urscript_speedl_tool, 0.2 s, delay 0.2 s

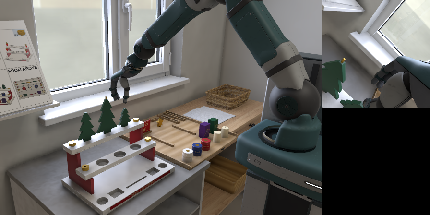R -148 358 1050, 0 100 0, -77 0 64, 34, tips 15 22 124, 21 70 125, 4 72 125. Base. Camera 1439, 1 35 94, 100 -3 0

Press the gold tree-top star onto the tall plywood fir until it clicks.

speedl(in_tool([0.000, 0.000, 0.000, 0.00, 0.00, 0.00]), a=5)
rq_move(179)
set_thumb([0.000, 0.005, 0.000])
set_index([0.002, 0.000, 0.000])
set_middle([0.005, 0.001, -0.001])
set_base([-0.078, 0.000, 0.00])
